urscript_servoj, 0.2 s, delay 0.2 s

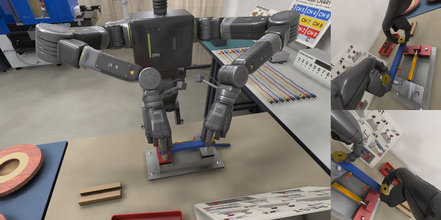R joints 107 29 -116 108 59 -62 87, 499 -78 161, 0 0 -100, 100 6 0, 24, tips 15 27 124, 24 66 125, 7 66 125, -10 41 57, -22 41 52. L joints 104 38 -114 104 78 -41 34, 497 83 160, -1 1 -100, -76 65 1, 24, tips 15 -27 124, 24 -65 125, 6 -68 125, -10 -41 57, -22 -41 51. Torso joints 381. Base. Camera 895 -127 638, -77 11 -63, 17 98 -3
servoj([1.8678, 0.5092, -2.0194, 1.8835, 1.0384, -1.0785, 1.5218]) # right
rq_move(190) # right
set_thumb([0.015, 0.027, 0.124]) # right
set_index([0.024, 0.066, 0.125]) # right
set_middle([0.007, 0.066, 0.125]) # right
set_ring([-0.010, 0.041, 0.057]) # right
set_little([-0.022, 0.041, 0.052]) # right
servoj([1.8235, 0.6550, -1.9825, 1.8094, 1.3550, -0.7142, 0.5895]) # left
rq_move(192) # left
set_thumb([0.015, -0.027, 0.124]) # left
set_index([0.024, -0.065, 0.125]) # left
set_middle([0.006, -0.068, 0.125]) # left
set_ring([-0.010, -0.041, 0.057]) # left
set_little([-0.022, -0.041, 0.051]) # left
set_torso([0.381])
set_base([0.000, 0.000, 0.0000])

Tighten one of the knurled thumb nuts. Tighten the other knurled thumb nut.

servoj([1.8544, 0.3329, -1.9923, 1.7692, 1.1644, -1.4433, 2.0157]) # right
rq_move(230) # right
set_thumb([0.017, 0.046, 0.118]) # right
set_index([0.022, 0.056, 0.122]) # right
set_middle([0.006, 0.056, 0.121]) # right
set_little([-0.022, 0.042, 0.051]) # right
servoj([1.6004, 0.6675, -1.6874, 1.5734, 1.8847, -0.8864, -0.4931]) # left
rq_move(231) # left
set_thumb([0.015, -0.046, 0.118]) # left
set_index([0.022, -0.057, 0.123]) # left
set_middle([0.006, -0.059, 0.122]) # left
set_ring([-0.011, -0.042, 0.056]) # left
set_little([-0.021, -0.041, 0.051]) # left
set_torso([0.380])
set_base([0.000, 0.000, 0.0001])
